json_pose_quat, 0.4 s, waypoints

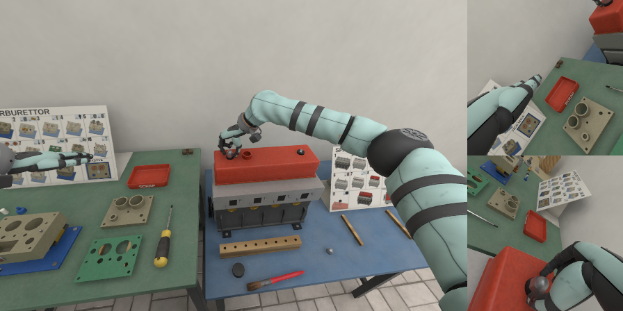R 590 -60 1044, 0 -1 -100, 47 88 -1, 15, tips 12 20 104, 13 59 105, 6 36 62. L 437 325 1107, -1 0 -100, -98 21 1, 25, tips 46 -87 63, 22 -120 81, 4 -129 86. Base. Head -7 34. Camera 130 -10 1413, 77 -11 -63, -13 -99 1
{"right": {"position": [0.590, -0.060, 1.044], "rotation": [0.002, 0.243, 0.970, -0.006], "gripper": 0.015, "thumb": [0.012, 0.020, 0.104], "index": [0.013, 0.059, 0.105], "middle": [0.006, 0.036, 0.062]}, "left": {"position": [0.437, 0.325, 1.107], "rotation": [0.001, 0.628, -0.778, -0.003], "gripper": 0.025, "thumb": [0.046, -0.087, 0.063], "index": [0.022, -0.120, 0.081], "middle": [0.004, -0.129, 0.086]}, "base": [0.000, 0.000, 0.000], "head": [-0.127, 0.592]}

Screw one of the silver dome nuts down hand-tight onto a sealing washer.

{"right": {"position": [0.591, -0.059, 1.044], "rotation": [0.002, 0.015, 1.000, 0.002], "gripper": 0.000, "thumb": [0.013, 0.030, 0.103], "index": [0.014, 0.051, 0.103], "middle": [0.005, 0.036, 0.062]}, "left": {"position": [0.438, 0.326, 1.106], "rotation": [0.000, 0.628, -0.778, -0.004], "gripper": 0.024, "thumb": [0.047, -0.087, 0.063]}}
